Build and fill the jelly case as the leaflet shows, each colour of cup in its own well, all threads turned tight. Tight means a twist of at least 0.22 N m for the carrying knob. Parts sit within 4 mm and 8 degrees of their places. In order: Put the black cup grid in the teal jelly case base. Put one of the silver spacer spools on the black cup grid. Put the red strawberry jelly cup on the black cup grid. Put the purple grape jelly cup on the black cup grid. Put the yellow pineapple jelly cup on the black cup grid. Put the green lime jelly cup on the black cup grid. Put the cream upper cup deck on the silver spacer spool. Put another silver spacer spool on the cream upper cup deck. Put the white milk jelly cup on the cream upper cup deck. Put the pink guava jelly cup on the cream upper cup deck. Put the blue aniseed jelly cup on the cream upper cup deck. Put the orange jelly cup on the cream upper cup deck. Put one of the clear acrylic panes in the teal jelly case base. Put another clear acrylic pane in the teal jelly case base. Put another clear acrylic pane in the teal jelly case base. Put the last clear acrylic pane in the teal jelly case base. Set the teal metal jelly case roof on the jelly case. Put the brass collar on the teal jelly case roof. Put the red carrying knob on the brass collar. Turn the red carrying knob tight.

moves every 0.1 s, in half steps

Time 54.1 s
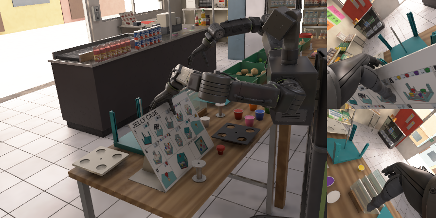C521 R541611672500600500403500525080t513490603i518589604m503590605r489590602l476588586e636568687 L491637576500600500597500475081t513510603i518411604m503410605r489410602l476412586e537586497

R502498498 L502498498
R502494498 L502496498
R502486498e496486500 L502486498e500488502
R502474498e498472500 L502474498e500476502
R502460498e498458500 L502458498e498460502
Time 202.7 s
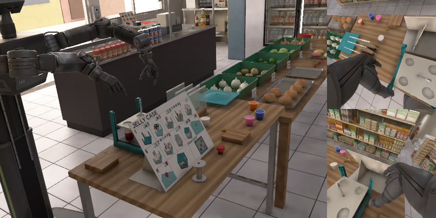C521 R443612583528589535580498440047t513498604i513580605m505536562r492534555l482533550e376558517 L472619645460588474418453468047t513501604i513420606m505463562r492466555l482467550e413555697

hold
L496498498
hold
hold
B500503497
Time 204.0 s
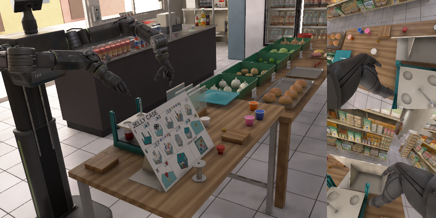C521 R449612581536589527563498422047t513498604i513580605m505536562r492534555l482533550e368558532 L494620633454588485413453490047t513501604i513420606m505463562r492466555l482467550e446555699

B505549447
B505543454
B504534464
B502524475
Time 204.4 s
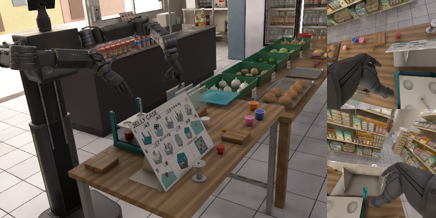C521 R452612579539590522553498415047t513498604i513580605m505536562r492534555l482533550e365558541 L502619626453588490412453500047t513501604i513420606m505463562r492466555l482467550e466555696

B501512487
B502506494
B506509492
B511519484
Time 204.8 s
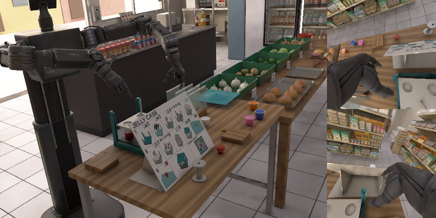C521 R452611577540589521550498413047t513498604i513580605m505536562r492534555l482533550e365558543 L504618621453588492412453504047t513501604i513420606m505463562r492466555l482467550e471555695

B517530475
B523539468
B528546463
B532550458
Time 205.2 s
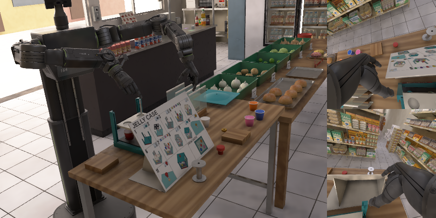C521 R466612572541589517541498409047t513498604i513580605m505536562r492534555l482533550e374558547 L522620611452588497413453513047t513501604i513420606m505463562r492466555l482467550e492555687

B534553454
B535555453
B535556453
B534554454
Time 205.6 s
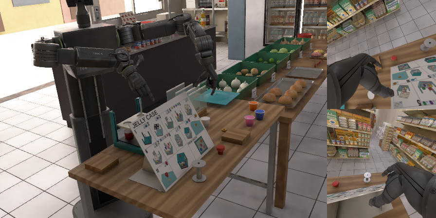C521 R480612561543589511527498404047t513498604i513580605m505536562r492534555l482533550e385558550 L541619592452588504416453525047t513501604i513420606m505463562r492466555l482467550e523555672

B531550457
B528545462
B524539468
B519530474
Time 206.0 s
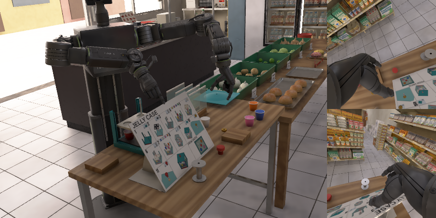C521 R491612552544590506516499401047t513498604i513580605m505536562r492534555l482533550e395558551 L555620576453588509419452534047t513501604i513420606m505463562r492466555l482467550e546555657

B512521482
B506511491
hold
hold
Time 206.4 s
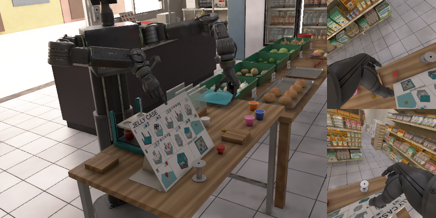C521 R492612550544589505514498401047t513498604i513580605m505536562r492534555l482533550e398558551 L557619572453588510420453536047t513501604i513420606m505463562r492466555l482467550e553555652

hold
hold
hold
hold
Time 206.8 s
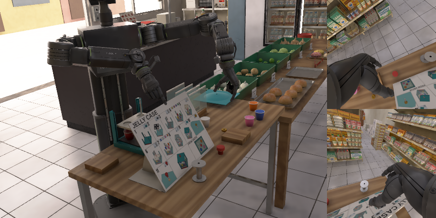C521 R492612550544589505514499401047t513498604i513580605m505536562r492534555l482533550e398558551 L557619572453588510420453536047t513501604i513420606m505463562r492466555l482467550e553555652

hold
hold
hold
hold
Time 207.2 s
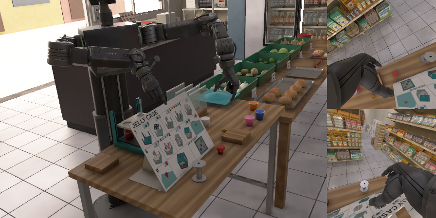C521 R492612550545589505514498401047t513498604i513580605m505536562r492534555l482533550e398558551 L557619572453588510420453536047t513501604i513420606m505463562r492466555l482467550e553555652

hold
hold
R470498493498494504500 L485514483492506500500t500502500i500498500
R441498483496488508500 L468532465484514499500
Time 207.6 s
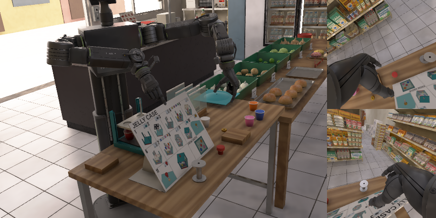C521 R490612550543590505516498401047t513498604i513580605m505536562r492534555l482533550e397558551 L556621571453588509420453538048t513502604i513419606m505463562r492466555l482467550e553555652

R409498470493480512500e410484490 L450554444474522501500
R390498463493476514500e392478495 L441566431468526501500
R380498461493474516500 L437574425464528500500
R376498460493474518500 L435578423462530500500
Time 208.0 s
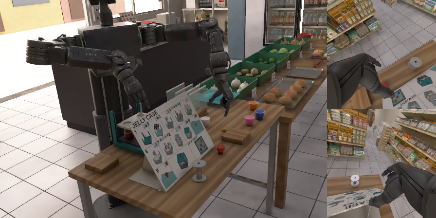C521 R472612543535593507530496405047t513498604i513580605m505536562r492534555l482533550e379555550 L547632559453589501428462558050t513503604i513418606m505463562r492466555l482467550e552561646

R376498460491472518500 L435580423460532500500
R376498460491472518500e379486529 L435580421460532500500
R378500461491472518500e384488535 L435580421460530500500e474562443
R378502461491472518500e392492541 L435580421460530502500e467568438
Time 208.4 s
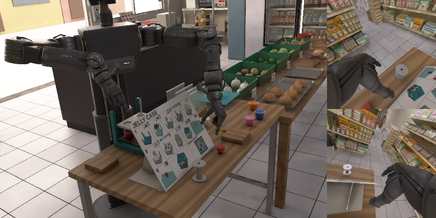C521 R450612536524597507546495411047t513498604i513580605m505536562r492534555l482533550e357553554 L536646544452587490441477577050t513503604i513418606m505463562r492466555l482467550e549570638

R384514463491472518500 L435580421460530500500
R389530465491472518500 L437578421460530500500
R397552467491472520500 L445570430464526500500
R405570470491472520500 L457560442470520501500
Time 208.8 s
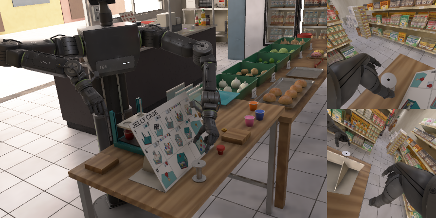C521 R431618530513599505560496420047t513498604i513580605m505536562r492534555l482533550e341555562 L525659531448583481456494590050t513503604i513418606m505463562r492466555l482467550e541585628

R411582474493472520500 L475540467480512499500
R415586476493474518500 L489520487
R425578479493476516500e473536517
R437564483493480512500e475540517
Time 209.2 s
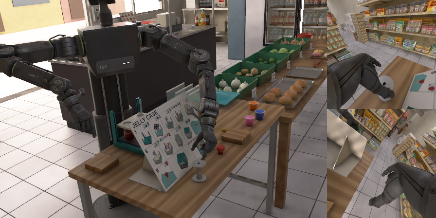C521 R417632525503600502572499431047t513498604i513580605m505536562r492534555l482533550e334560566 L523663527448582477460500592050t513503604i513418606m505463562r492466555l482467550e537594627

R458540490496488508500
R480520495496494504500
L500498502
R500500502
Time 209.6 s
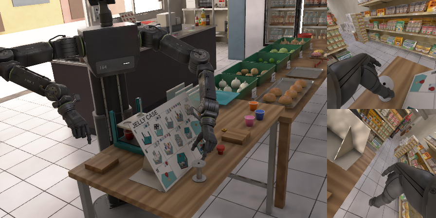C521 R413637524500600500575500434047t513498604i513580605m505536562r492534555l482533550e331564568 L523663527448582477460500592050t513503604i513418606m505463562r492466555l482467550e537595627

hold
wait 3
R504498504 L500498504
hold
hold
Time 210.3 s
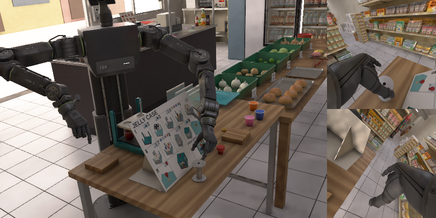C521 R413636524500600500575500434047t513498604i513580605m505536562r492534555l482533550e332564568 L523663527448582477460500592050t513503604i513418606m505463562r492466555l482467550e537595627

hold
R500498502
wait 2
L500514504
L500530504t500498500i500502500
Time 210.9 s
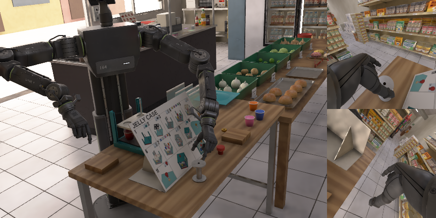C521 R413636524500600500575500434047t513498604i513580605m505536562r492534555l482533550e332564568 L523663527448582477460500592050t513503604i513418606m505463562r492466555l482467550e536595627

L500544504t500496501i500503501
L502550502t500491501i500507501m500500498r500500498l500500498
L500544502500500502500t500497500i500503500m499500500r499500500l501500500
L500534504i500500499m500500501r500500501l500500501
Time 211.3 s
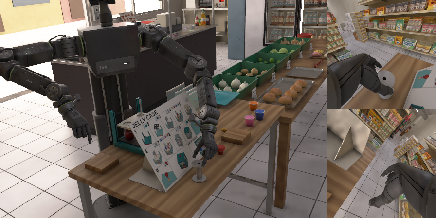C521 R413636524500600500575500434047t513498604i513580605m505536562r492534555l482533550e332564568 L524671527447582477460500592040t513496605i513424607m505463561r492466554l482467549e531603626

L500518504i500499499m500500501r500500501l500500501
Lt500499500
Lt500492500i500506500m500500498r500500498l500500498
Lt500497500i500503500m501500500r499500500l501500500
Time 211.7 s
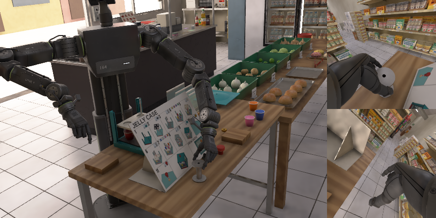C521 R413636524500600500575500434047t513498604i513580605m505536562r492534555l482533550e332564568 L524674527447582477460499592039t513496605i513424606m505463562r492466555l482467550e529605625

Lt500498500i500504500m500500501r500500501
Lt500501500i500501500m500500501r500500501l500500501
Lt500496500i500505500m500500499r500500499l500500499
Lt500491500i500510500m500500497r500500497l500500498
hold
Lt501490499i501510499m500500497r500500498l501500498
Lm500500497r500500498l501500498
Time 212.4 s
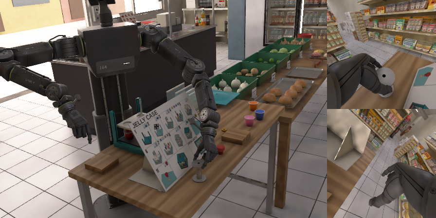C521 R413636524500600500575500434047t513498604i513580605m505536562r492534555l482533550e332564568 L524674527447582477460500592035t513493605i513428605m505463559r492466553l482467548e529605625

Lr500500498
Lm500500497r500500498l500500498
hold
Lm500500498r500500498l500500498
Lm500500498r500500498
L498488504
L496474508500504500500
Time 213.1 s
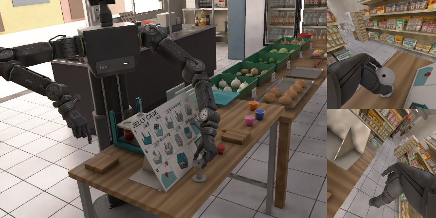C521 R413636524500600500575500434047t513498604i513580605m505536562r492534555l482533550e332564568 L524674527447582477460500592035t513493604i513428605m505463554r492467549l482467544e530605625

L493452512500510500500m500499499r500499499l500499499
L487432519500516500500e539456518
L483412525500524500500e545446524
L479394533500530500500e549442528
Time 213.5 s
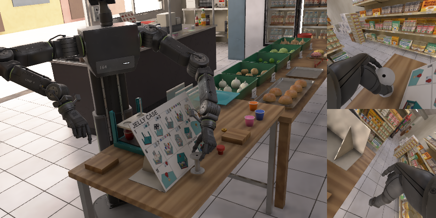C521 R413636524500600500575500434047t513498604i513580605m505536562r492534555l482533550e332564567 L522664530446582482467500595035t513493604i513428605m505462553r492466548l482466544e536598629

L474384537500536500500m500500499r500499499l500499499e545446532
L472376541500540502500e539448530
L470374541500542502500e531452525
L470372541500542502500e525454521
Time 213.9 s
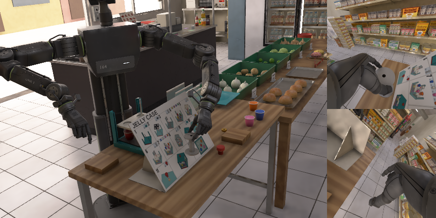C521 R413636524500600500575500434047t513498604i513580605m505536562r492534555l482533550e332564567 L517644536443582494488500599035t513493604i513428605m505462552r492465547l482465543e544588634

L468372543500542502500r499499499e521452515
L468372543500544502500
L468372543500544502500
L468372541500544500500
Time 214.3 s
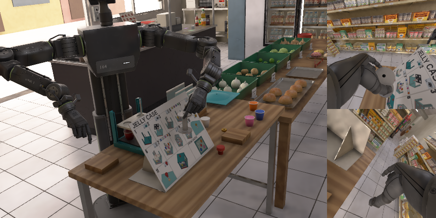C521 R413636524500600500575500434047t513498604i513580605m505536562r492534555l482533550e332564567 L512623544443582507513500599035t513493604i513428605m505462552r491464547l482465543e547580638

L466374543500544500500
L464380546500542502500e502458490
L460394554500542502500e502460492
L453412564500542502500e504468502
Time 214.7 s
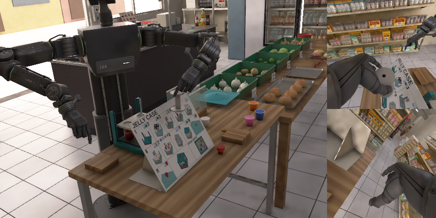C521 R413636524500600500575500434047t513498604i513580605m505536562r492534555l482533550e332564567 L506603551447582521537500593035t513493604i513428605m505462552r491464547l482465543e549573638

L445434576502544502500e504478504
L436454589502544500500e507486516
L430474597502544500500
L425486605500542502500
